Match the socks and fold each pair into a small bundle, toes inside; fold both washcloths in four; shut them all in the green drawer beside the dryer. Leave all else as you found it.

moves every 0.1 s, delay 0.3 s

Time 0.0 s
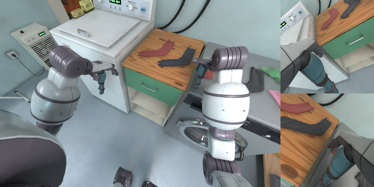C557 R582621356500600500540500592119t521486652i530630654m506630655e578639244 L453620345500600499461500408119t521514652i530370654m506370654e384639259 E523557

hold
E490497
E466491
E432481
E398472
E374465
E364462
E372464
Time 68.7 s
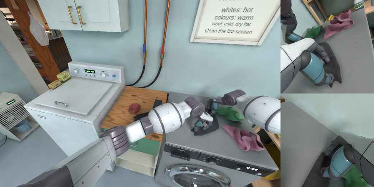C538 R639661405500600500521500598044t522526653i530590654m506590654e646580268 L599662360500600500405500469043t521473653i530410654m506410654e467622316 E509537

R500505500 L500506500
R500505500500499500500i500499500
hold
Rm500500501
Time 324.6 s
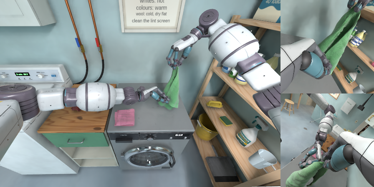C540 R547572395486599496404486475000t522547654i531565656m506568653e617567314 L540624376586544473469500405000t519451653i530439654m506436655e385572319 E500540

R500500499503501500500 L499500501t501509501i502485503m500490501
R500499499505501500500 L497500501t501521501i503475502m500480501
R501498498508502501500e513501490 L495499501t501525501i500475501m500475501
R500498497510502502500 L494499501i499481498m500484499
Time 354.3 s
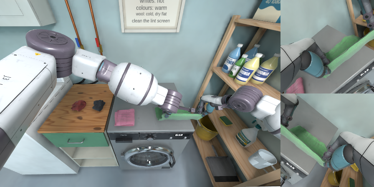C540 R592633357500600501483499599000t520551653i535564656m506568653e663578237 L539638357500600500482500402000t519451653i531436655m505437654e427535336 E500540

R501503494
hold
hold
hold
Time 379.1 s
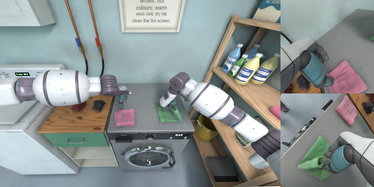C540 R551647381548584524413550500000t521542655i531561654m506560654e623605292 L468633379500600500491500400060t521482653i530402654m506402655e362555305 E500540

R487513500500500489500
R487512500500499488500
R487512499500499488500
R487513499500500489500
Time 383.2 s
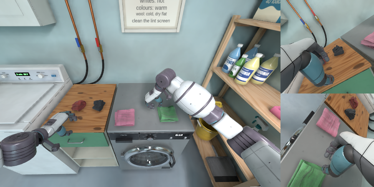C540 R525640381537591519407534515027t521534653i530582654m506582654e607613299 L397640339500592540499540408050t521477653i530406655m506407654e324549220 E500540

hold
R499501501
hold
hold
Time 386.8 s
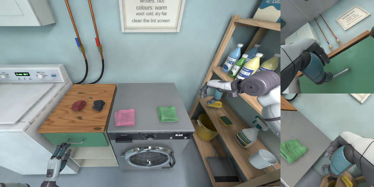C540 R598612368498599515473485595027t521534653i530582654m506582654e652604241 L378689328501530595500595470032t521468653i530416655m506416655e338594249 E500540

R510499497 Le504508497
hold
L500501499500500500500
hold
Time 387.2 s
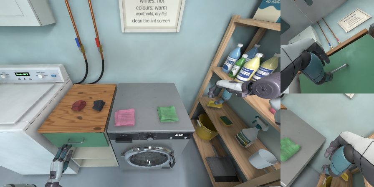C540 R607611367497598517483483597027t521534653i530582654m506582654e654602234 L378694328500524597500597476032t521468653i530416655m506416655e343603250 E500540

hold
L502500505
L503499511
L504499518
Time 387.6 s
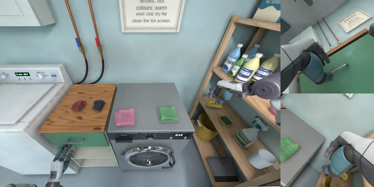C541 R607611367497598517483483597027t521534653i530582654m506582654e654602233 L378694328500524597500597476032t521468653i530416655m506416655e343603250 E500540

L504499522
L503501524
L502503524
L501505519
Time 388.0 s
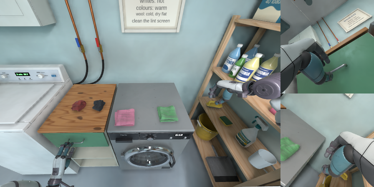C540 R607611367497598517483483597027t521534653i530582654m506582654e654602233 L379694333500524597500597476032t521468653i530416655m506416655e344604251 E500540

L500504514
L499503507
L499501503
hold
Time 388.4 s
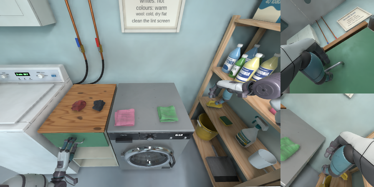C540 R607611367497598517483483597027t521534653i530582654m506582654e654602233 L380695342500524597500597476032t521468653i530416655m506416655e346606254 E500540

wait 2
Lt500496500i500503500m500504500
Lt500495500i500504500m500505500
Lt500495500i500504500m500505500
Lt500496500i500504500m500506500
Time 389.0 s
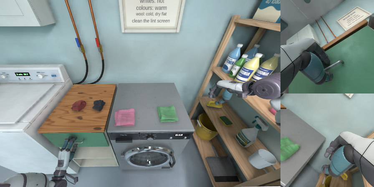C540 R607611367497598517483483597027t521534653i530582654m506582654e654602233 L380696343500524597500597476031t521468653i530416654m506416655e347607255 E500540

Lt500496500i500504500m500506500
Li500504500m500506500
Lt500496500i500505500m500506500
Lt500496500i500505500m500506500
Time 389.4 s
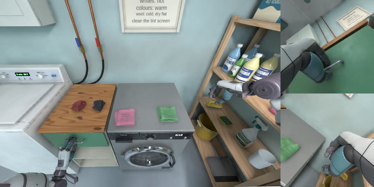C540 R607611367497598517483483597027t521534653i530582654m506582654e654602233 L379696343500524597500597476021t521463653i530421654m506422655e347607255 E500540

Lt500496500i500505500m500506500
Lt500501500i500505500m500506500
Li500505500
Li500505500
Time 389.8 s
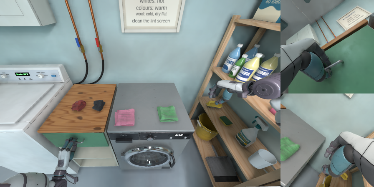C540 R607611367497598517483483597027t521534653i530582654m506582654e654602233 L380696343500524597500597476011t522459653i530426655m506429655e347607255 E500540

Lt500499500
Lt500491498i500503498m500503498
Lt501482495i500508496m500506497
Lt503474491i499513494m501509496
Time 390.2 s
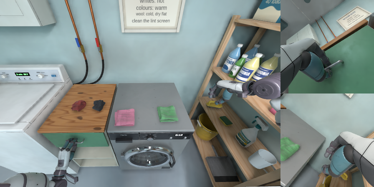C540 R607611367497598517483483597027t521534653i530582654m506582654e654602233 L380696343500524597500597476006t521460653i530432655m506435655e347607255 E500540

Lt503474490i499512495m501507497
hold
Lt503476491i500510496
hold
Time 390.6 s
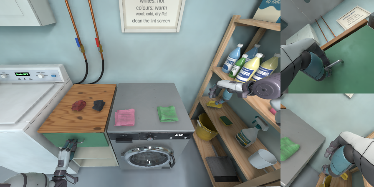C541 R607611367497598517483483597027t521534653i530582654m506582654e655602233 L380696343500524597500597476000t522455652i529439652m506440652e347607255 E500540

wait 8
L501498495499500500500e498496502
L501498491
L501498486498500500500
L501499480
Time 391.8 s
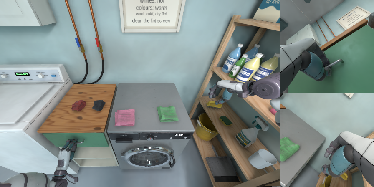C541 R607611367497598517483483597027t521534653i530582654m506582654e655602233 L380696343500524597500597476000t522454652i529440652m507442652e348607255 E500540

L501499474497500500500
L501498471497500501500
L500498471497500501500
L500498475497500500500t503476491i500512495m500506498
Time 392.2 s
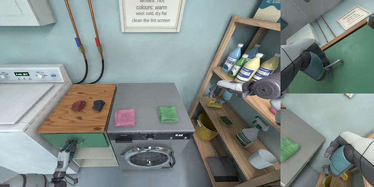C541 R607611366497599517483483597027t521534653i530582654m506582654e655602232 L380697340500525597501597475000t522454652i529439652m507441653e347606254 E500540

L500498477
L500498476497500500500
L500498475497501500500e493492493
L500498475497501500500
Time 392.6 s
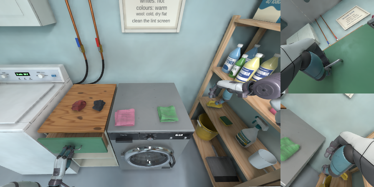C540 R607611367497598517483483597027t521534653i530582654m506582654e655602233 L380697330500529596500596471000t522454652i529439652m507442652e344604250 E500540

L500498476
L500498477498500500500
L500498476497500500500
L500498476497500500500
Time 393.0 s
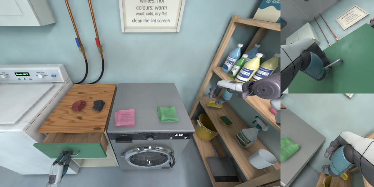C541 R607611367497598517483483597027t521534653i530582654m506582654e655602233 L380697321500532595500595468000t522454652i529440653m506443653e341601247 E500540

L500498477497500501500
L500498480
L500498483498500500500e496496489
L499498487e496497489
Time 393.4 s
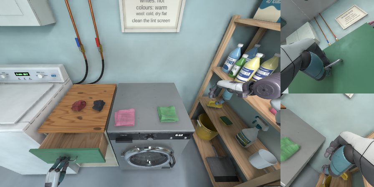C541 R607611367497598517483483597027t521534653i530582654m506582654e655602233 L380697313500535594501594465000t522454652i529440653m506443653e339599243 E500540

L499498492e497497492
hold
Lt502474490i500512494
R500500500
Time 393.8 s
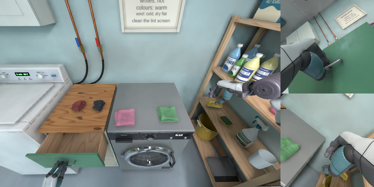C541 R607611367497598517483483597027t521534653i530582654m506582654e655602233 L380697307500537593500593463000t522454652i529440653m506443653e338598239 E500540

hold
L500498497
L500498493
L500498487499500500500
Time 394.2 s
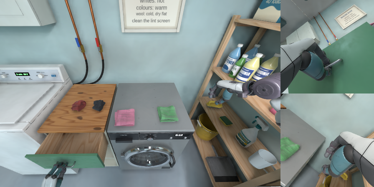C541 R607611367497598517483483597027t521534653i530582654m506582654e655602233 L380697306500537593500593463000t522454652i531440652m506443653e338598239 E500540

L500498480498500500500
L500498476497500501500
L500498474497501501500
L500498474497501500500
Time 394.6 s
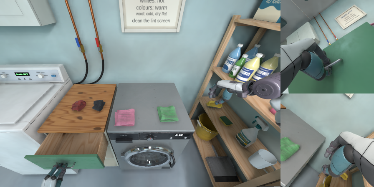C541 R607611367497599517483483597027t521534653i530582654m506582654e655602233 L380697304500537593501593463000t522453652i531440652m506443653e338598238 E500540

L500498474497500500500
L500498475497500500500
L499498475
L499498475497500500500
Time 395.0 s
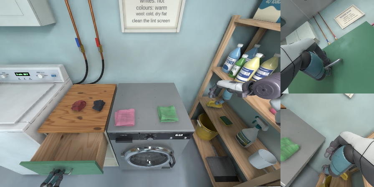C541 R607611367497598517483483597027t521534653i530582654m506582654e654602233 L380697295500540591500591460000t522453652i532440652m506443653e336596235 E500540

L499498475497500500500
L499497477497500500500
L499498480
L499498484498500501500e497496490
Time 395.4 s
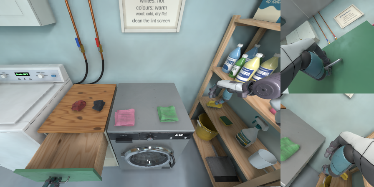C541 R607611367497598517483483597027t521534653i530582654m506582654e654602233 L380697286500543590500590457000t523453652i532440652m506443653e335595232 E500540

L499498485i497513494m500505497
L499497484
L499497484499501500500
L498498485498501500500
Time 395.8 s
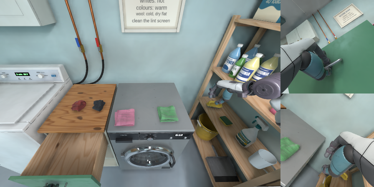C541 R607611367497598517483483597027t521534653i530582654m506582654e655602233 L380697279500546589501589454000t523453652i532440652m506443653e335594229 E500540

L498498485498500500500i502512495
L498498485498500500500
L498498484498500500500
L499497484t501475490i498513493
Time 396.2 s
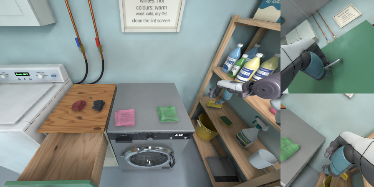C541 R607611367497598517483483597027t521534653i530582654m506582654e655602233 L380697273500547588500588453000t522453652i527440652m505444652e334594227 E500540

L499497484498500500500
L499498487
hold
Li501512495m502505496
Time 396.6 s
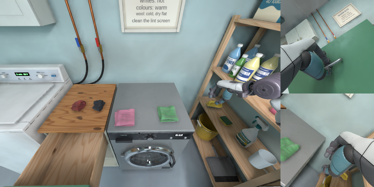C541 R607611367497598517483483597027t521534653i530582654m506582654e655602233 L380697268500549587500587451000t523453653i531440653m505444652e334593225 E500540

hold
hold
L499497495t500475490i499513494m500504498
L499498491499500500500
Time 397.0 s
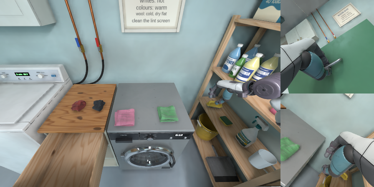C541 R607611367497598517483483597027t521534653i530582654m506582654e654602233 L380697266500550587500587450000t522453652i528440652m506444652e334593224 E500540

L499498489498500500500
L499498489
L499498489498500501500
L499498489
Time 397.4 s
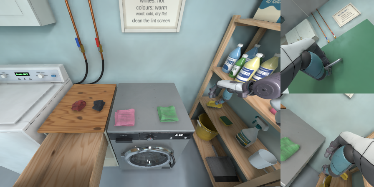C541 R607611367497598517483483597027t521534653i530582654m506582654e655602233 L380697264500550587501587450000t523453652i529440653m507443652e334593224 E500540

L499498489498501500500
L499498489498501500500e498495492
L499498489e498495491
L499498489498500500500
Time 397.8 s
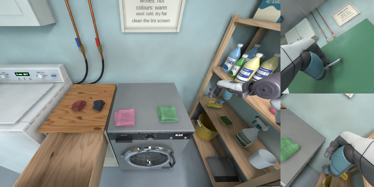C541 R607611367497598517483483597027t521534653i530582654m506582654e655602233 L380697261500552586500586448000t522453652i528440653m507443652e333593223 E500540

L499499489
L499499490498500501500
L499499492
hold
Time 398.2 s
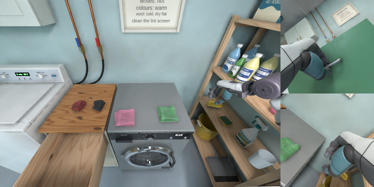C541 R607611367497598517483483597027t521534653i530582654m506582654e654602233 L380697258500553585500585447000t522453652i528440653m507443652e333592221 E500540

hold
hold
L499498497t500482493i500510495m500503498
L499498496t500494498i500503498m500501499
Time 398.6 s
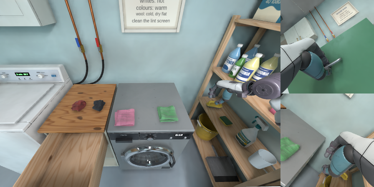C541 R607611367497598517483483597027t521534653i530582654m506582654e654602233 L380697256500554584500584446000t522453652i528440653m507443652e333592220 E500540

Lt500501500i500499500m500499500
L499499495
Li500499500m500499500
L500500496t500499500m500499500
L500500496t500502500i500497500m500497500
Lt500506500i500490501m500491501
